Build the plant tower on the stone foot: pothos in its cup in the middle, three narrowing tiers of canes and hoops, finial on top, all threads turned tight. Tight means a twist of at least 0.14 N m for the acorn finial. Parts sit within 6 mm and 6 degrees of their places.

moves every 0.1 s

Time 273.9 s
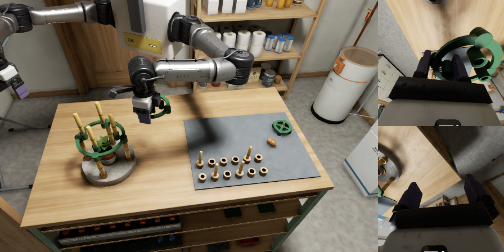C547 R340652431500600500408500539094e321617510 L465651404500600500516500599043e540618433

L451474481500494500500
L451477481499494500500
L449483481499494500500
L448489480500494501500
L447494480500494501500e441491498
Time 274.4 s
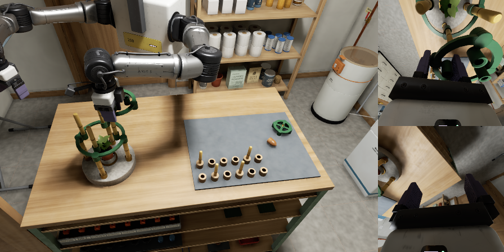C547 R340652431500600500408500539094e321617510 L439641394500600501505499600043e512612427

L451497482499494500500
L464501486499495500500
L478506491
L492507495
hold
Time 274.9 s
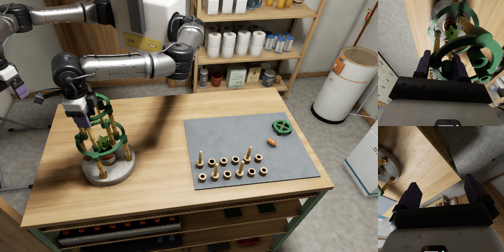C547 R340652431500600500408500539094e321617510 L423642388500600500498500600043e493611428

hold
L500500500
hold
L499504500
L499509501500499500500
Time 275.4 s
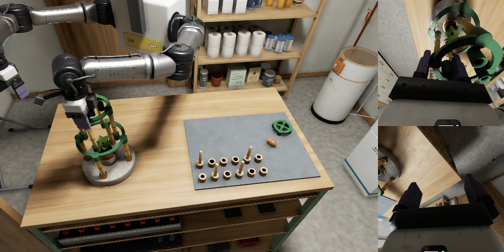C547 R340652431500600500408500539094e321617510 L423643388500600500498500600043e493612428

L500511501
L500511500
L500510499
L500509500
L500505500
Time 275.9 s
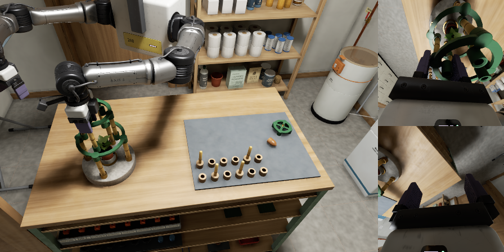C547 R340652431500600500408500539094e321617510 L423648388500600500498500600043e494615427

hold
hold
hold
L501501500500500500514
hold
L500501500
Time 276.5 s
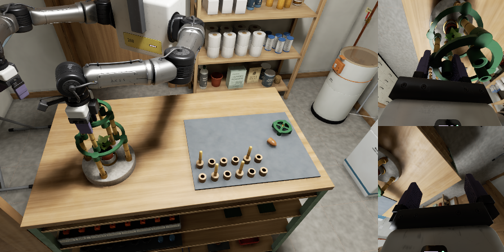C547 R340652431500600500408500539094e321617510 L423648388500600500498500600043e494615427

hold
hold
hold
hold
hold
L500486500
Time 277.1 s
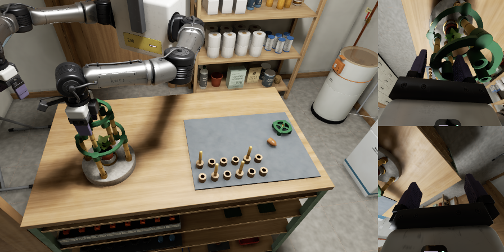C547 R340652431500600500408500539094e321617510 L423649388500600500497500600057e494615427

L501472500
L503463501
L509467501e504480504
L524477504
L541491505500499500470
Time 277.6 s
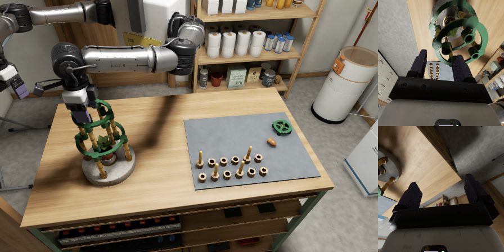C547 R340652431500600500408500539094e321617510 L427634389500600500498500600057e496607429

L552504506500498500500
L555510507500498500500
L553520506500498499500
L550529506501498499500e552516506
L548535506501498500500e549516508
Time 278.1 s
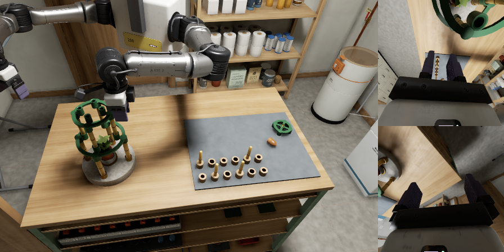C547 R340652431500600500408500539094e321617510 L454641392500600499494501600027e524613429

L547536506501498500500
L546536505500498500500
L546535505500498500500
L547535506
L547534506500498500500
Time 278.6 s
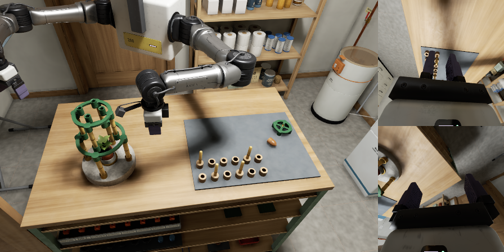C547 R340652431500600500408500539094e321617510 L478659395500600499491501600027e548622436

L546534506
L546534506501498500500
L546535505501498500500
L547535505e530509525
L546535506500498500500
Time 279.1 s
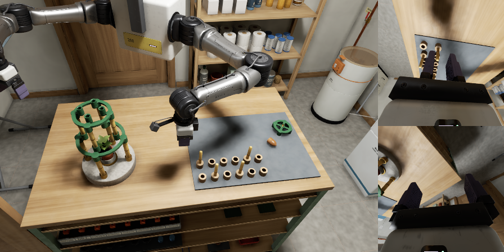C547 R340652431500600500408500539094e321617510 L502677397500600500488500599027e566630448

L543533506
L532529504
L520522502500499499500
L508512500
L503504500
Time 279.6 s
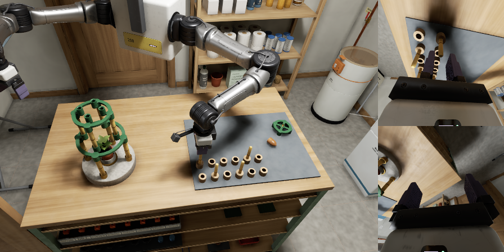C547 R340652431500600500408500539094e321617510 L516690399500600500486500599027e574633456

hold
hold
L499511500
L499521500
L499526501
